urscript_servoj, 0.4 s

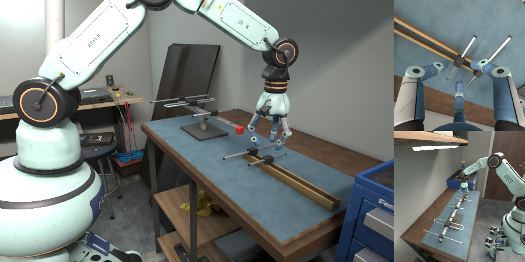R joints 4 31 81 1 58 -114, 550 -40 109, -1 1 -100, -33 95 1, 50, tips 0 -33 147, 29 16 147, -29 17 147. Torso joints 230. Base. Camera 215 -677 396, 17 92 -35, 98 -18 0
servoj([0.0735, 0.5457, 1.4146, 0.0217, 1.0199, -1.9863])
rq_move(165)
set_thumb([0.000, -0.033, 0.147])
set_index([0.029, 0.016, 0.147])
set_middle([-0.029, 0.017, 0.147])
set_torso([0.230])
set_base([0.000, 0.000, 0.0000])

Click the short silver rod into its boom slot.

servoj([0.0796, 0.5596, 1.4134, 0.0189, 1.0029, -1.9903])
rq_move(164)
set_index([0.029, 0.017, 0.147])
